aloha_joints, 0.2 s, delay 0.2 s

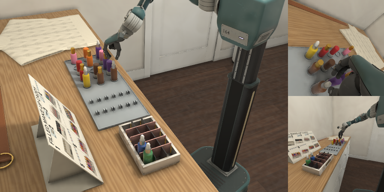R joints 84 94 -108 120 38 -73 101, 390 -472 151, -1 -1 -100, 50 -86 1, 26, tips 15 26 125, 24 67 125, 6 67 125, -10 40 66, -21 39 60. Torso joints 818. Base. Camera 1141 661 913, -52 -61 -60, -77 64 2
[1.464, 1.648, -1.877, 2.099, 0.669, -1.276, 1.759, 0.27, 0.015, 0.026, 0.125, 0.024, 0.067, 0.125, 0.006, 0.067, 0.125, -0.010, 0.040, 0.066, -0.021, 0.039, 0.060, 0.818, 0.000, 0.000, 0.000]

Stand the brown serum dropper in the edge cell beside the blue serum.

[1.378, 1.590, -1.942, 2.040, 0.580, -1.180, 1.882, 0.25, 0.015, 0.029, 0.125, 0.024, 0.065, 0.125, 0.006, 0.065, 0.125, -0.010, 0.040, 0.066, -0.021, 0.039, 0.060, 0.818, 0.000, 0.000, 0.000]
